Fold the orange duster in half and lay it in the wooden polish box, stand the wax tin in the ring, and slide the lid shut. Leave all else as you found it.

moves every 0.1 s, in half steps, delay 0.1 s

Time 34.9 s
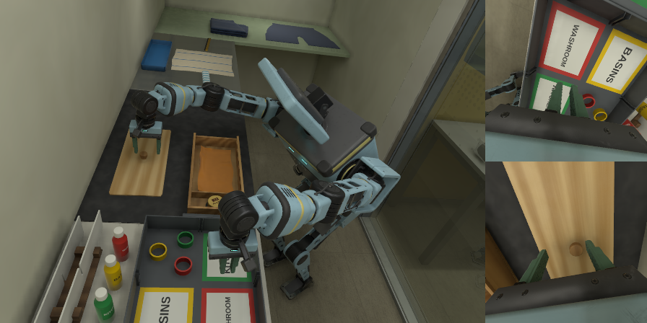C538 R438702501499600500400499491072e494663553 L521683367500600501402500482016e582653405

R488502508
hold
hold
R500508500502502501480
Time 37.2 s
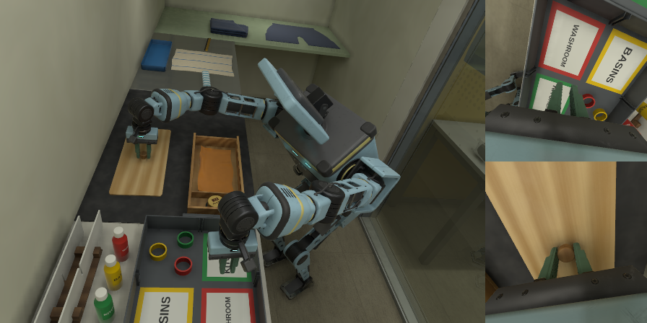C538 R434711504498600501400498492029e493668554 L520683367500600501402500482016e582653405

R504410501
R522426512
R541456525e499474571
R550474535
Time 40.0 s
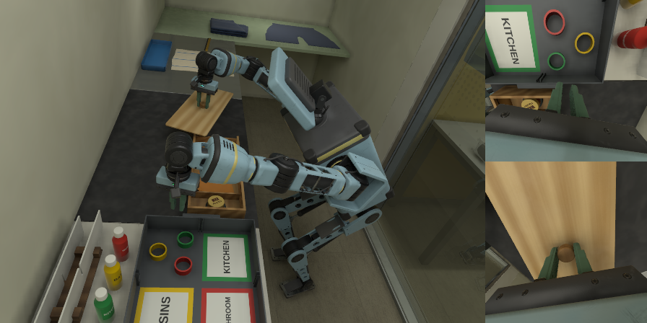C538 R484692582498600501404498527029e538660634 L482683416500600501402500518016e553653431

hold
hold
hold
hold
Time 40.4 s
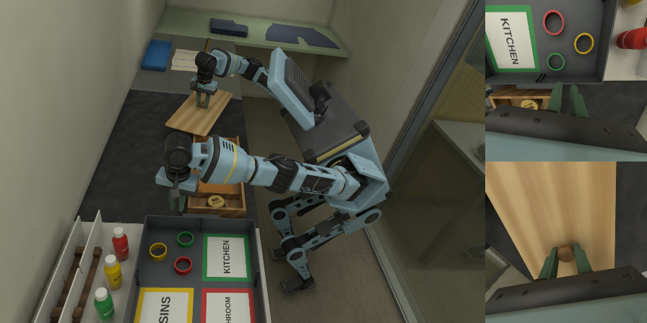C538 R484692581499600501404498527029e537660633 L482683415500600501402500517016e553653431

R509498508500496500500
R518498519500490500500
R531498534500480500500
R542498548500474500500
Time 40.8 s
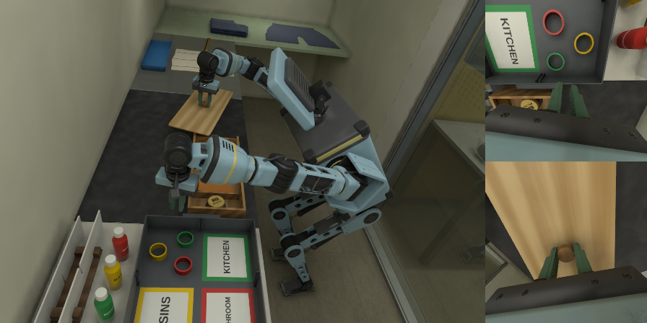C538 R486692584498600501402498521029e538661636 L482683415500600501402500517016e553653431

R550498556500470500500
R552502555499470498500
R542522533499476498500
R528540508502484499500
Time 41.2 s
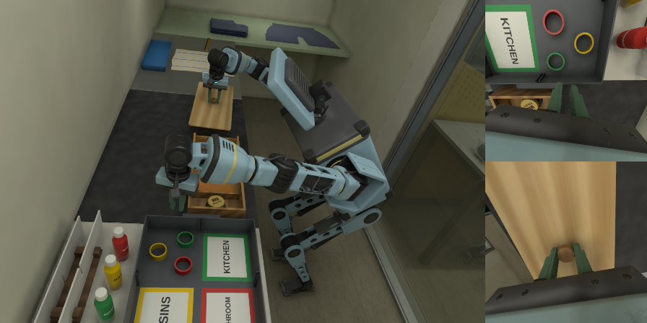C538 R497693595498600500400498499029e548665646 L482683415500600501402500517016e553653431

R514532485502492499500
R505512475e494494494
R502500480
hold
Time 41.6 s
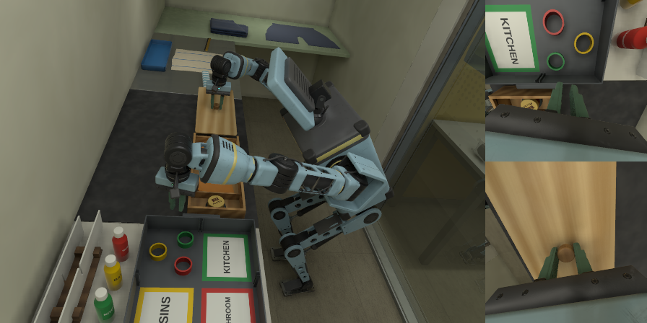C538 R500698592499600501400499494029e549667648 L482683415500600501402500517016e553653431

hold
hold
R500500494
R500500485498500501500
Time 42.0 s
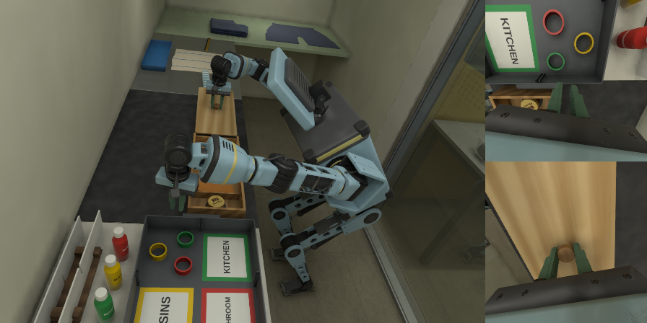C538 R500698592499600501400499494029e549666648 L482683415500600501402500517016e553653431

R501500475
R501500470
R501500468
R502502472
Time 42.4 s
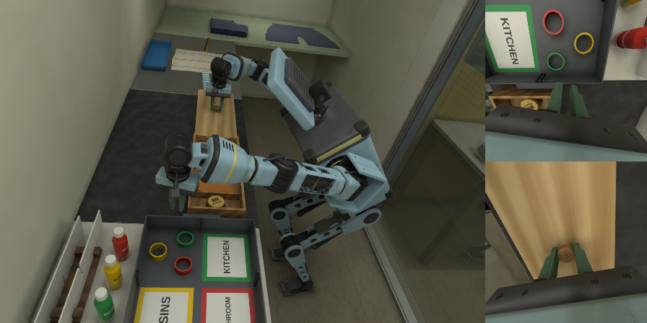C538 R500699587498600500400498494029e547666646 L482683415500600501402500517016e553653431

R501502483
hold
hold
R501498483
